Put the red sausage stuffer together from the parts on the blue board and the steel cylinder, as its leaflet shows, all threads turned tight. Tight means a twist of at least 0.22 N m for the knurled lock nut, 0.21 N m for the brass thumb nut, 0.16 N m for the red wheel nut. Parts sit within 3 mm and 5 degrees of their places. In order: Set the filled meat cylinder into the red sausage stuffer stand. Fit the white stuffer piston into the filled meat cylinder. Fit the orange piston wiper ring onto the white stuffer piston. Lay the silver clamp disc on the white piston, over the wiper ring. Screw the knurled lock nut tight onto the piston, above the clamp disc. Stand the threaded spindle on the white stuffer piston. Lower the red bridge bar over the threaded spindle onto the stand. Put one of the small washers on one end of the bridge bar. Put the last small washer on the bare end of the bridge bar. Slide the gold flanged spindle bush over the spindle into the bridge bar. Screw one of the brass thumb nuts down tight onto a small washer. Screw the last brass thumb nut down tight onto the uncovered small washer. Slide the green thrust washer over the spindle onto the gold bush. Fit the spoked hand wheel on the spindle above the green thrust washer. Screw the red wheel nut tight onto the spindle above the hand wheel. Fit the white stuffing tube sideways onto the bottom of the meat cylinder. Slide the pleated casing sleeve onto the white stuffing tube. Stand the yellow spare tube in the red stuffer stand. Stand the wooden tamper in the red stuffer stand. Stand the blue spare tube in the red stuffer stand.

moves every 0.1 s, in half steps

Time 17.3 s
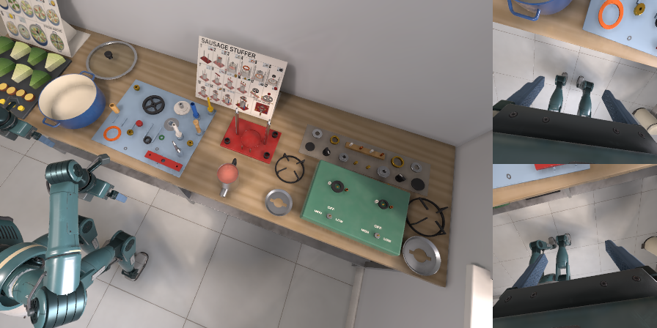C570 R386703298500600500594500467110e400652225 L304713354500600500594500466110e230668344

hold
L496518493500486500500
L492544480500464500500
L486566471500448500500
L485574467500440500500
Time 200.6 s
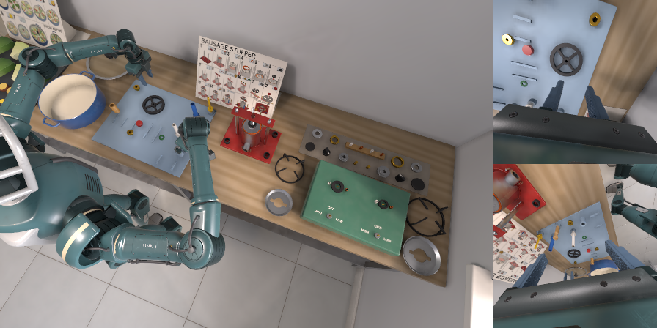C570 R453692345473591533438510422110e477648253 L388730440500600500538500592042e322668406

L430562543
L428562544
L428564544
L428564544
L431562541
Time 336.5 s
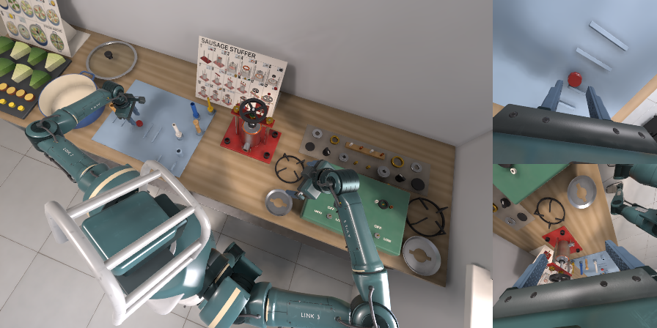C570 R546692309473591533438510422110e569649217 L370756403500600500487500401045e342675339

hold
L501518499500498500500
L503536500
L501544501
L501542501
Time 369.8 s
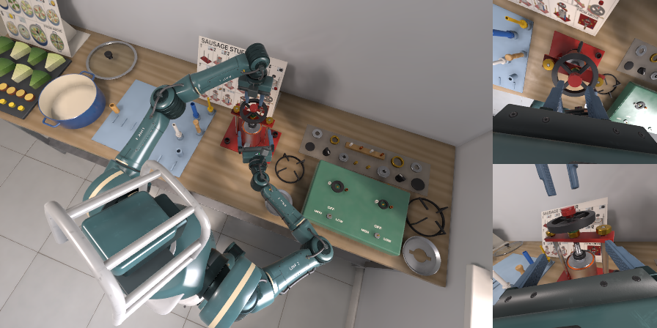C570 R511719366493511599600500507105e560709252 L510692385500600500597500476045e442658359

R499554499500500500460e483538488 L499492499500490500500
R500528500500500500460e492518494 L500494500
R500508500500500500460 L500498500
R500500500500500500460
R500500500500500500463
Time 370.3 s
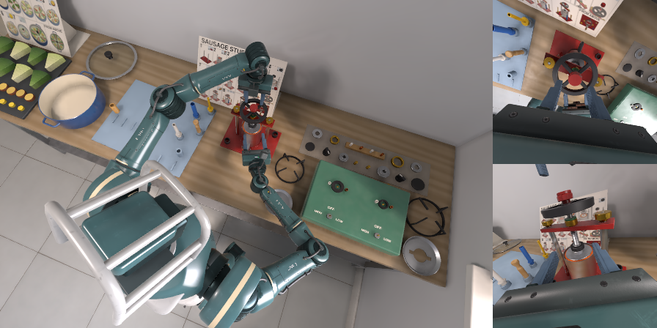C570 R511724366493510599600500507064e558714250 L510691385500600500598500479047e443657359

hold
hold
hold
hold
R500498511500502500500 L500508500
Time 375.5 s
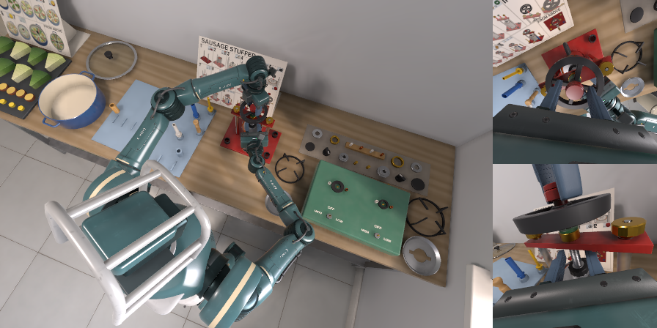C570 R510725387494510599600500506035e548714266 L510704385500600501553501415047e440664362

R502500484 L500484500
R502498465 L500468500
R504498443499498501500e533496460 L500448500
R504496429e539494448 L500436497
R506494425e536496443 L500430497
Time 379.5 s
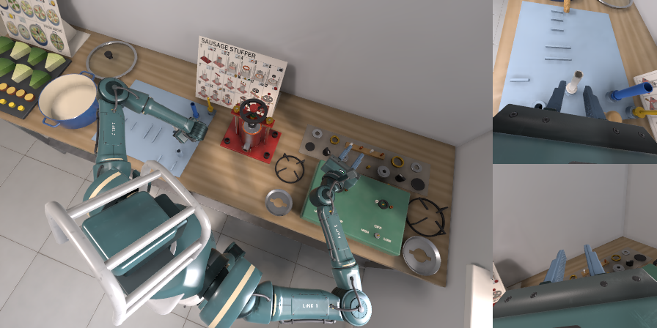C570 R597688332565510575575500434035e573687217 L425744384443571542560500580034e396662369

L471534522e470532501
L479528515e477528500
L486520511e484524498
L493510507
hold
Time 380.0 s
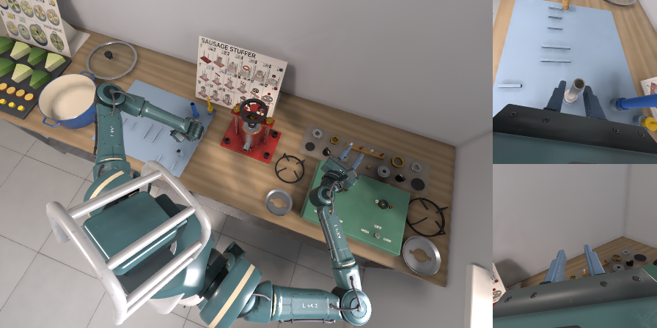C570 R597688332565510575575500434035e573687218 L421750387444571542560500580034e390668369

hold
L499500499499500501466
hold
L500500500
hold
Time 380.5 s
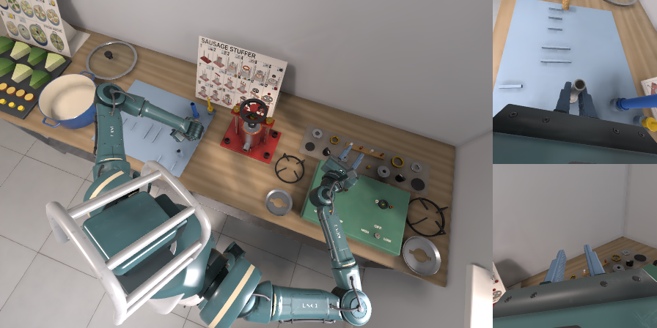C570 R597688332565510575575500434035e573687218 L421750387443571542560501580015e391668369

hold
hold
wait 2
L500476500
L503452497503500497500
L519444488509492489500
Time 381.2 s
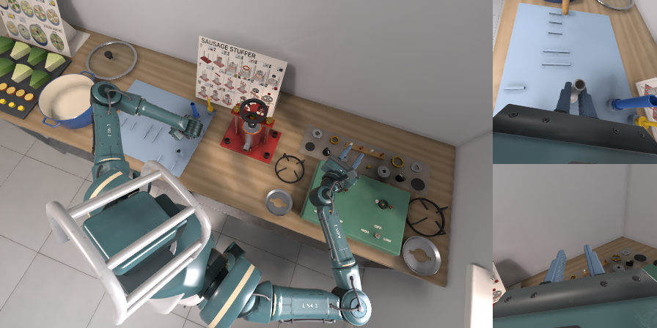C570 R597688332565510575575500434035e573687218 L421743387444571543560499580015e389666369

L539452474516482476500
L557474464519472465500
L569498456522466457500
L573512452523464455500
L573514452522462454500
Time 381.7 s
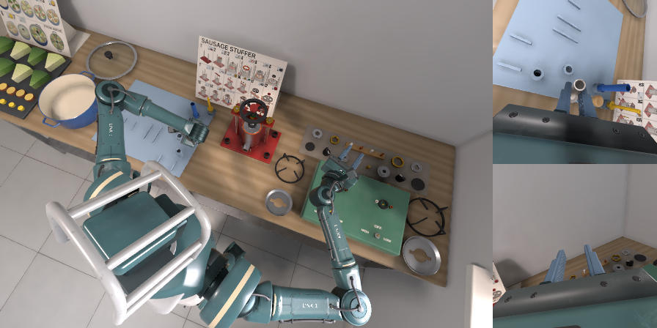C570 R597688332565510575575500434035e573687218 L438740376459580544529466589015e393665369

L573516452521460452500e541512508
L573516452518460452500e545512506
L574518450515460452500
L574518450514458451500
L573518452511456451500
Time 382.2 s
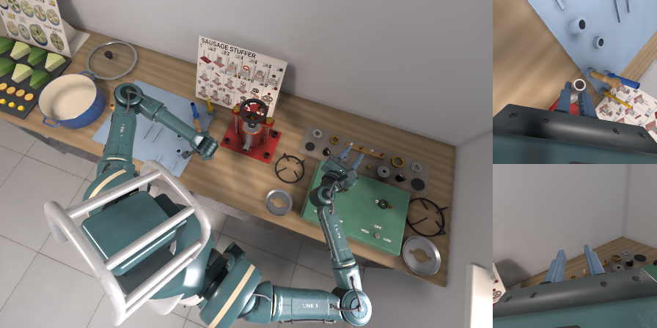C570 R597688332565510575575500434035e573687217 L456744364477587544482451586015e405670371

L574516453508458451500
L576518452507458452500
L574518450504456452500
L574518453502456451500e548532492
L576518455501456452500
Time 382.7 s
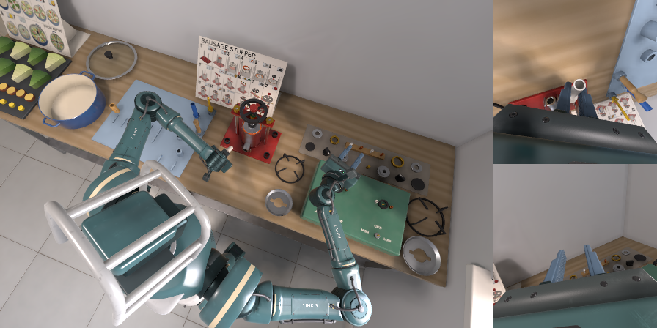C570 R597688332565510575575500434035e573687218 L478749350501590544428470563015e418679370

L577520456498456452500
L574524462495458455500
L563530481495466463500
L550536499496476473500
L527524508497488486500
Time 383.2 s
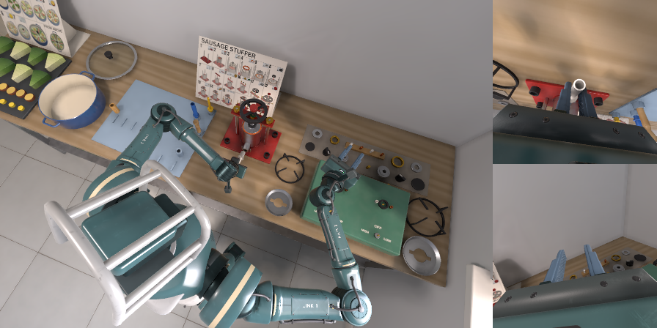C570 R597688332565510575575500434035e573687218 L494757345516589544407499537015e428690366

L510510504
hold
hold
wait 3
L497498500
hold
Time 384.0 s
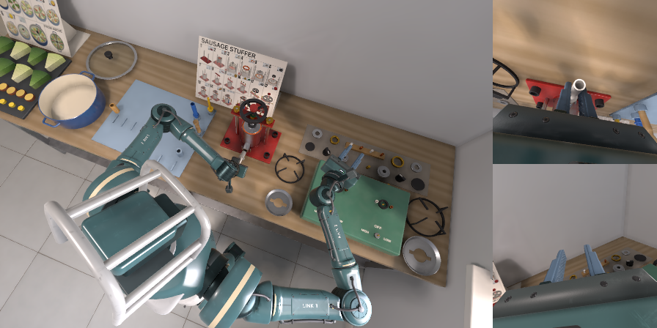C570 R597688332565510575575500434035e573687217 L494757345517589543407499537015e427691366

L500500500
hold
hold
L500508506500502500500
L501514510
L504512513
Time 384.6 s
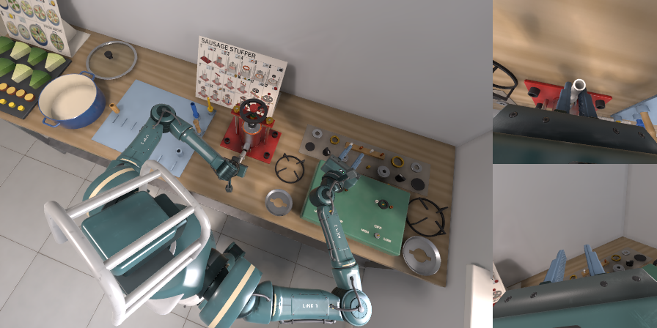C570 R597688332565510575575500434035e573687217 L494759346517589543407499538015e427692366

L504504513
L503500511
L504500510
L504500507501500499500
hold
hold
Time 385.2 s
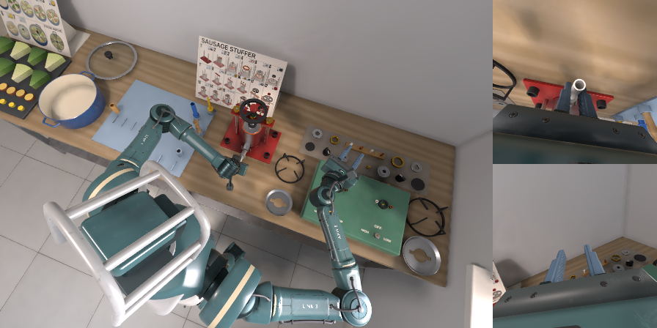C570 R597688332565510575575500434035e573687217 L495759348517589543407499538015e426692366

L501496504
L499494501
L499492501
L499492501500500500500
L500494500
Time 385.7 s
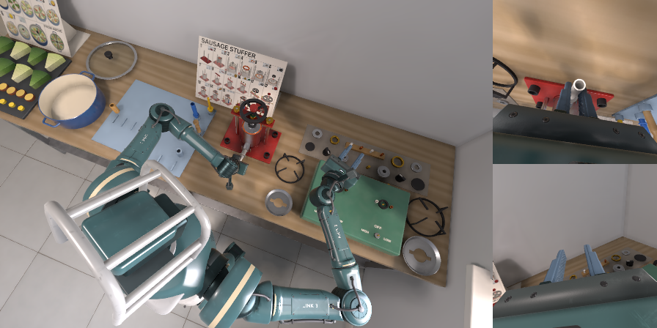C570 R597688332565510575575500434035e573687217 L495758348518589543408500538015e426691367

L500492500
L501494501504500499500
L501498504509500497500
L501504504514498495500e510498499
L501508504519498493500
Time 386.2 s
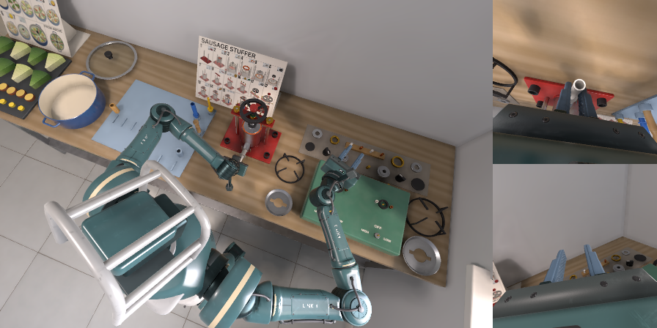C570 R597688332565510575575500434035e573687217 L495759348519587546408500538015e427691366

L501508507521498490500
L501510507521500490500
L501512507521500490500
L503512509520498492500
L503512509520498492500
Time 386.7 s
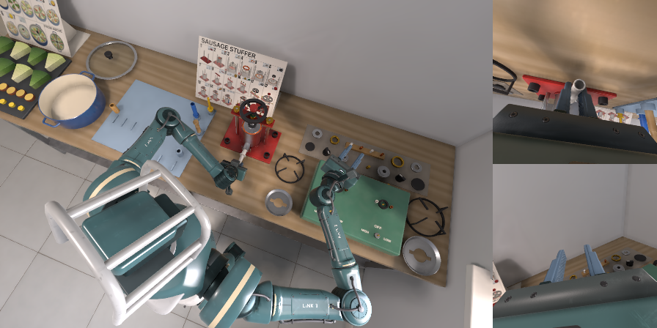C570 R597688332565510575575500434035e573687218 L496762349525576560408500538015e430695365

L503510506519498493500
L500506503513500496500
hold
hold
L503500509
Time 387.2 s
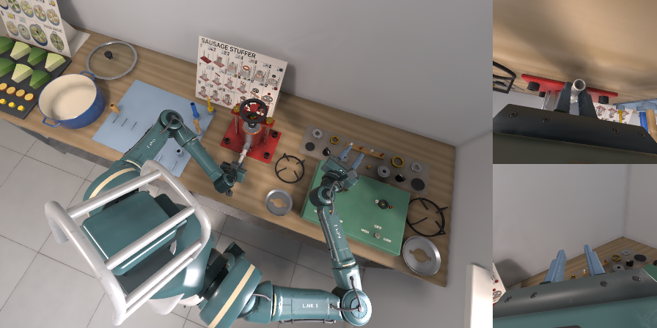C570 R597688332565510575575500434035e573687218 L496763350527571565408499539015e432697363

L507500516
L510500521
L510498521
L508498520
L505500514
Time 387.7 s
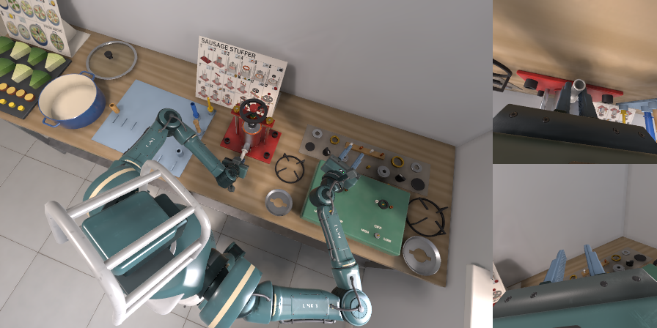C570 R597688332565510575575500434035e573687217 L498763355526571565408499538015e431696364

L504500507
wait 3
L503500500
hold
L506498500
hold
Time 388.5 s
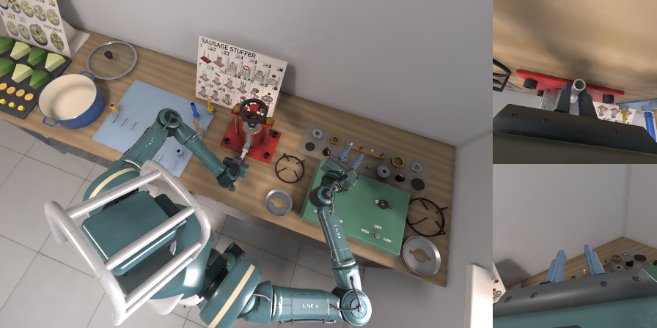C570 R597688332565510575575500434035e573687218 L498764356526571565407499538015e431696364

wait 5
L506500500
hold
hold
hold
L503498500
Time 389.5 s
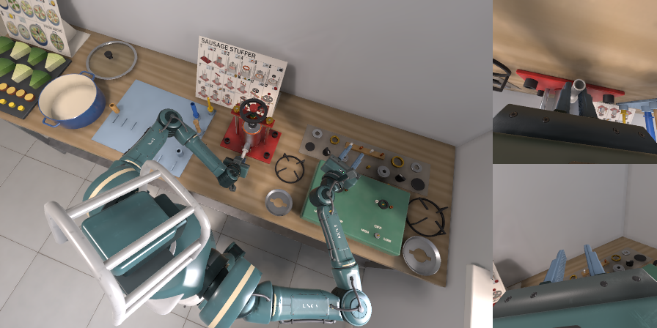C570 R597688332565510575575500434035e573687217 L499764356525571566407499537015e431696364

L503498500499502499519
hold
L500500500501502499500
hold
L499500496
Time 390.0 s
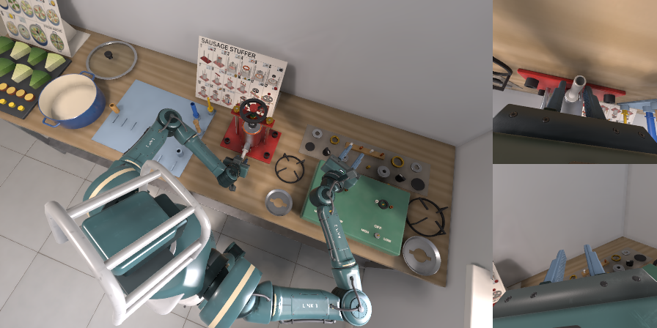C570 R597688332565510575575500434035e573687217 L499763356527571565408500538034e431696364

L495486486
L489470472e507484502
L484456460e514470503
L482452456e523462500
L488468470e518472499
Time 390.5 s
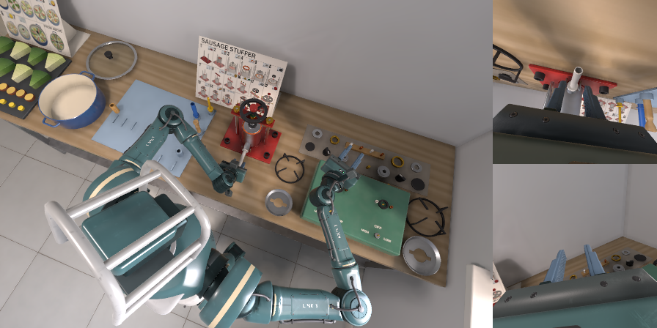C570 R597688332565510575575500434035e573687217 L496754347527571565408500538034e434690364

Le510486499
hold
hold
L463500519497506517500
L424500540495510532500
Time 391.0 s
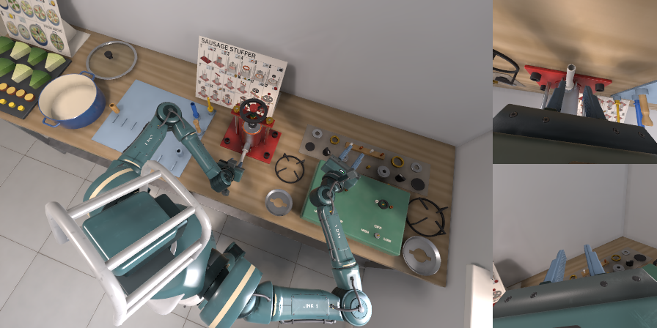C570 R597688332565510575575500434035e573687217 L493754348525572564408496540034e432687365

L401500553492512538500
L397500555491514539508e412452524
L397498555489514541500
L397498555489514541500
L396498556488514542500
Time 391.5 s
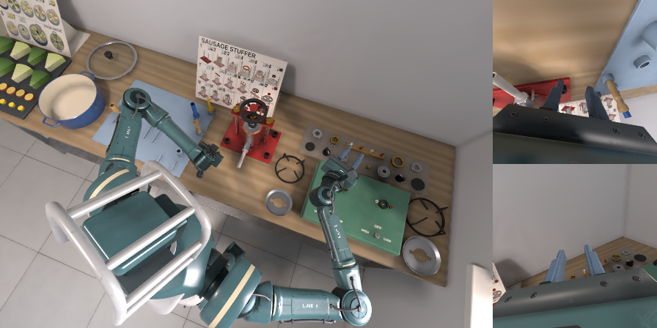C570 R597688332565510575575500434035e573687217 L463753364502583555423466554042e408676371

L396498556487516541500e410464496
L397498555485516539500
L397498555485516539500e407494484
L397496555484516538500e410504479
L396496553484516538500e414510474
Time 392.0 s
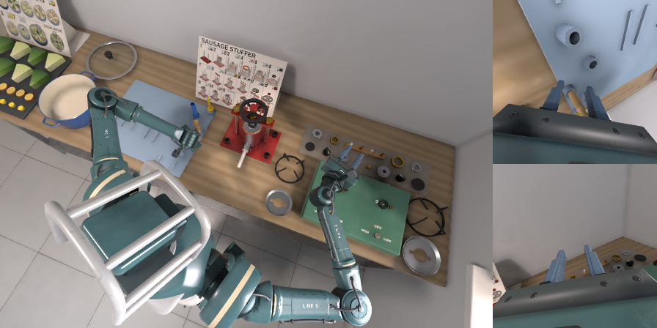C570 R597688332565510575575500434035e573687217 L436753378479587545447452569042e383672368

L396496553482516536500
L397496555481516538500
L397494555480516536500e445508475
L397494555477516536500
L396496553475516535500
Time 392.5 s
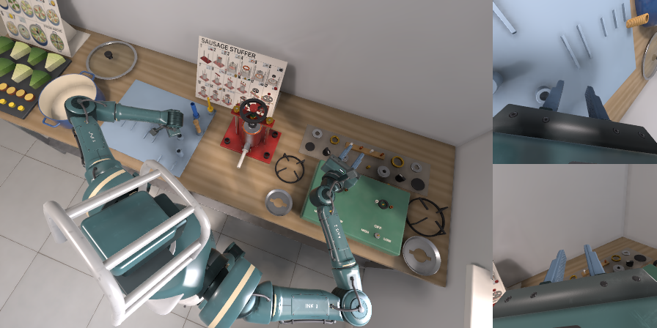C570 R597688332565510575575500434035e573686217 L408751393456584533474454585042e367673361

L397494555475516535500
L399492553477516534500
L397492555475516532500
L400494555473514532500
L399494553473514532500
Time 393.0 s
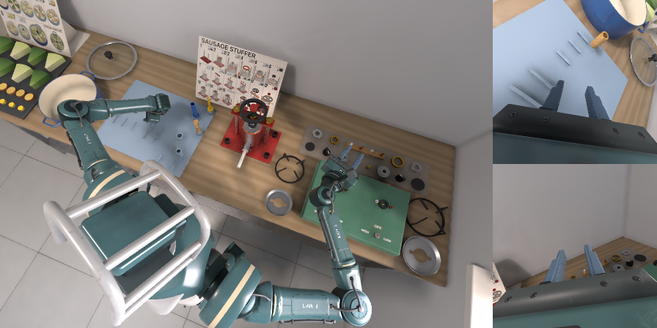C570 R597688332565510575575500434035e573686217 L380750407436574521498471596042e361674357

L400496552473514529500
Re500502500 L399498550474512528500e506516503
L399502550473510526500
L400510546476510524500
L413518537483508517500
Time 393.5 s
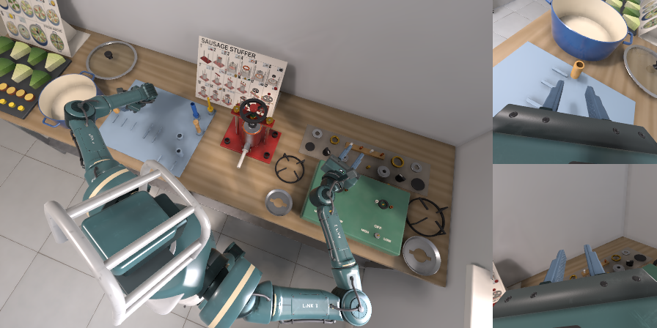C570 R597688332565510575575500434035e573687217 L353751420422561511511496599042e363677359

L429524527488506511500e510522504
L460518513
hold
hold
hold
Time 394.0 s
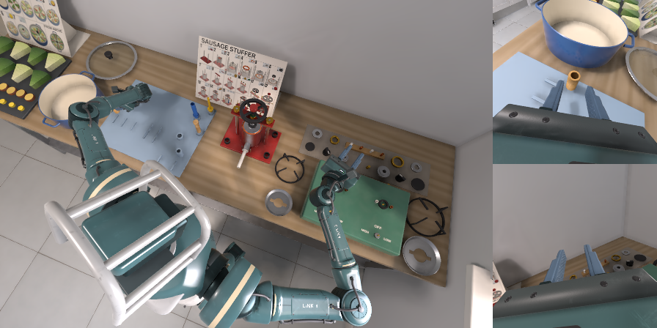C570 R597688332565510575575500434035e573687218 L346753423420559511513500599042e364680359

hold
hold
L501502501
hold
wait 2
L484510498499500501500
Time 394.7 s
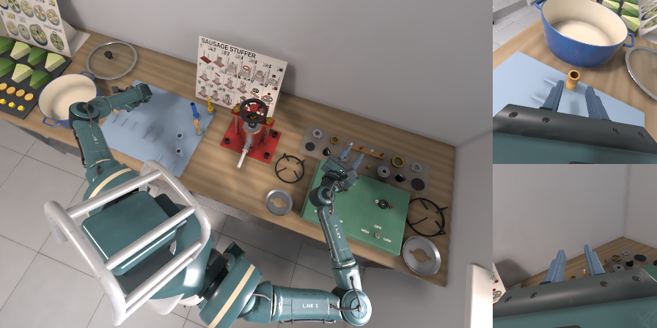C570 R597688332565510575575500434035e573687218 L346754423420559511513500599042e365680359

L469520497500498503500
L463526499
L466526502500500500500
L472520502
L479514501
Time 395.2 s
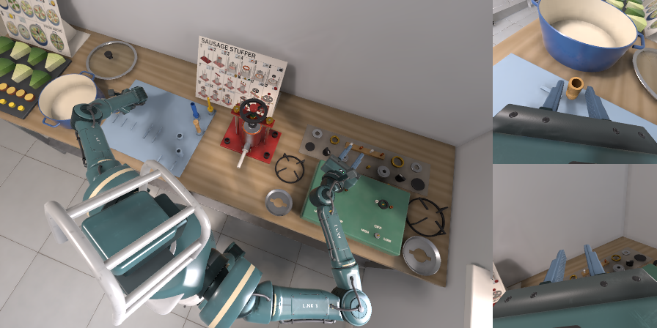C570 R597688332565510575575500434035e573687218 L338759423419558510513500599042e365683359

L490506501
L496502501
hold
L500500500500500500460
L500500500500500500460
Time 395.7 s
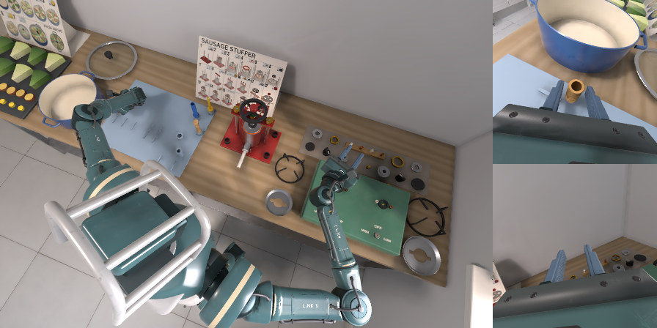C570 R597688332565510575575500434035e573687217 L336760423419558510513500599041e365683359

L500500500500500500463
hold
hold
hold
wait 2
L500476500
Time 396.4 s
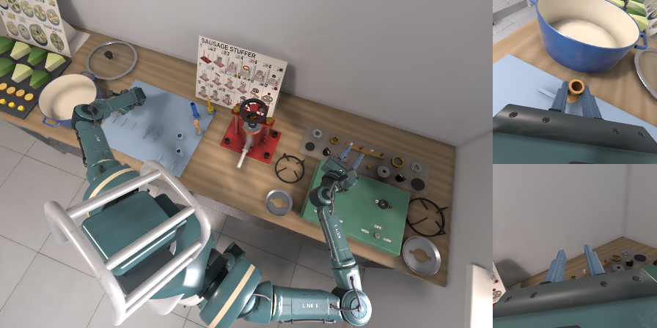C570 R597688332565510575575500434035e573687218 L336760423419558510513500599025e365683359

L506452497
L524438485506496494500
L546440470512494489500
L567456455516490485500
L584478444519488482500
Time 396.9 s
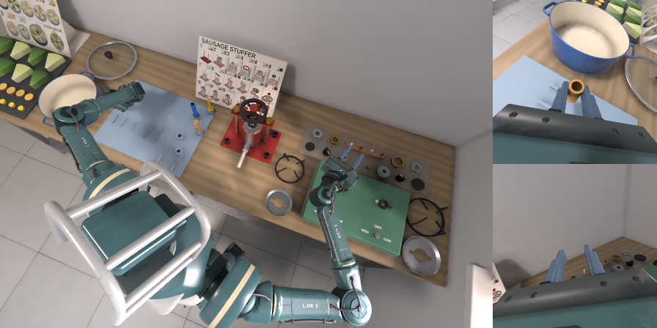C570 R597688332565510575575500434035e573687218 L345747417423563512509492599025e355678353

L593496441522486479500
L594504440520484478500
L594508440517484478500
L594510440517484478500
L596512438519484476500
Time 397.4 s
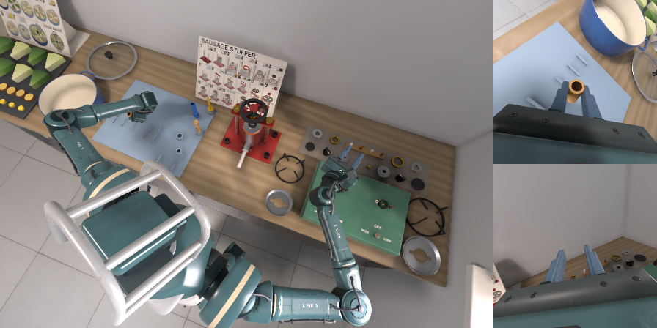C570 R597688332565510575575500434035e573687218 L368747403434574515495475597025e352677350

L596512438519484476500
L596512438516484476500
L594512440515482475500e521496519
L596512441515482475500e528496526
L597510440515482475500e533500526
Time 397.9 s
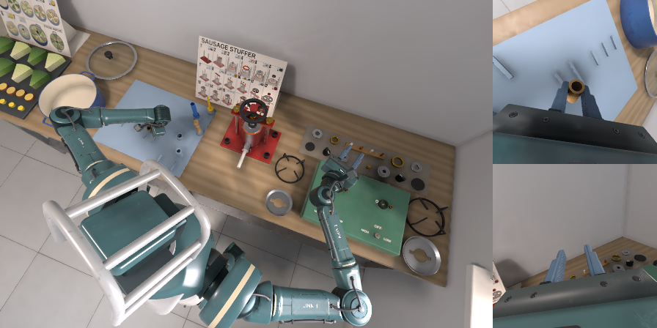C570 R597688332565510575575500434035e573686217 L393749387449584519474464589025e356677353

L597510440513482476500e539506529
L594508440513482476500e545502532
L593510441512482475500
L594508442512480475500
L596508441512480475500
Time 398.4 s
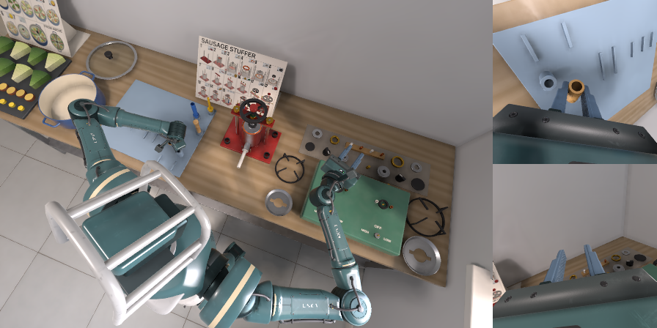C570 R597688332565510575575500434035e573687218 L421752370466591523449461577025e369678362

L597508440510480473500
L597508440509480475500
L596508441509480475500e582518527
L594508440508482473500e586520520
L596508441508480473500e590520516
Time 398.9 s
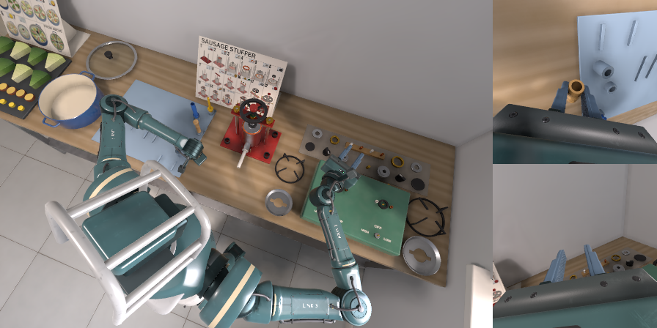C570 R597688332565510575575500434035e573687218 L447754354484595527428470563025e390683369

L596508441506480472500
L597506442506480472500
L594508442505480473500
L597508442505480473500
L599510444503480472500e592532480
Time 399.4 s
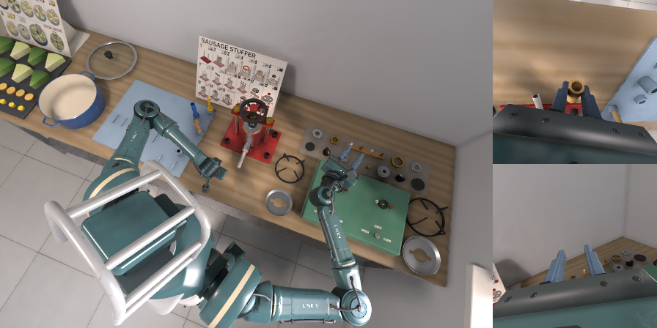C570 R597688332565510575575500434035e573687218 L472756338501595531412486546025e415692369

L596514452502482473500
L578526475502486479500
L557532498500490486500
L530522508
L508508506
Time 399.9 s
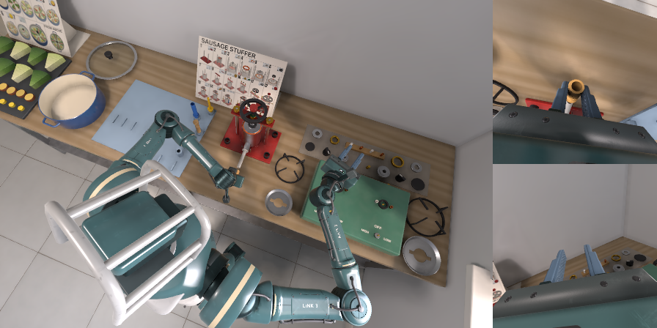C570 R597688332565510575575500434035e573687218 L490762332512594533407500536025e429698364

hold
hold
hold
L500500500
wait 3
L501496507501500499500
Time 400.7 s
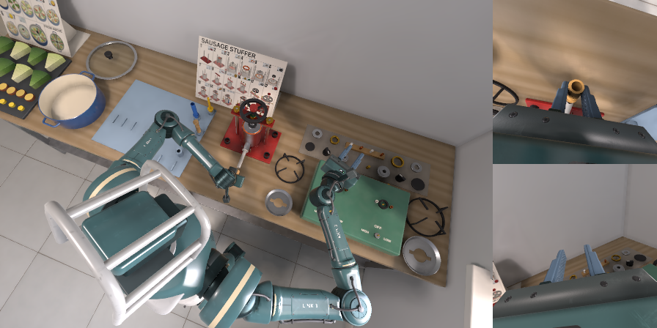C570 R597688332565510575575500434035e573687217 L490762333513594533407500536025e428698364

L504492513
L504494516501500499500
L504498513
L504500510
L504500507
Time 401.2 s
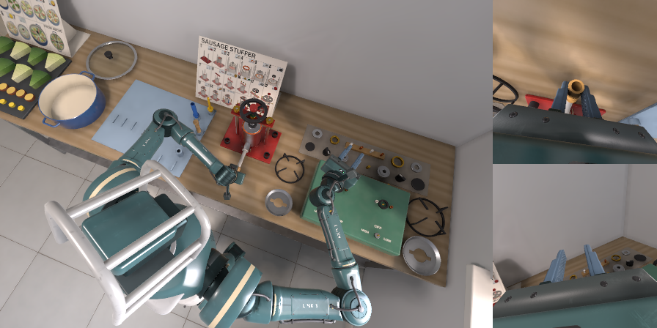C570 R597688332565510575575500434035e573687217 L491761336513593534407500536025e427697365

L503502506
L501506504
L500508503503500500500
L500508500506500497500
L500506500510500496500
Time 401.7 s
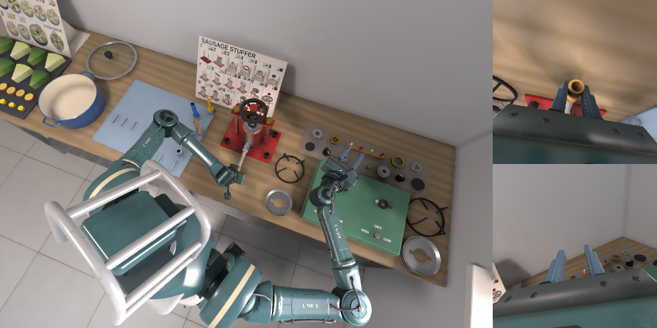C570 R597688332565510575575500434035e573687217 L492763337515592536407501536025e427698364

L500506503514500495500
L501506504517498495500
L501506504517498495500
L501504504517500495500
L501502504517500492500e514500495
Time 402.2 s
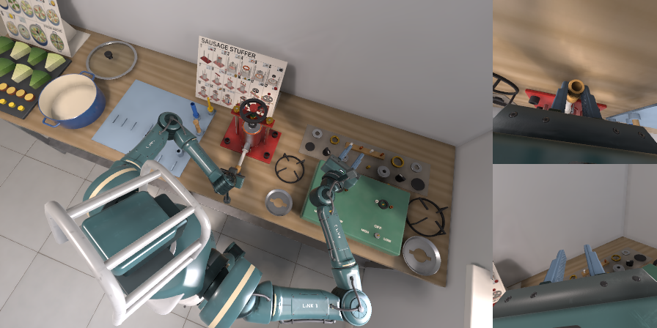C570 R597688332565510575575500434035e573687217 L492764338519584550407500535025e430700363

L503502506517500492500
L504502507517500495500e521490496
L501502504511500497500
hold
L500500500
hold
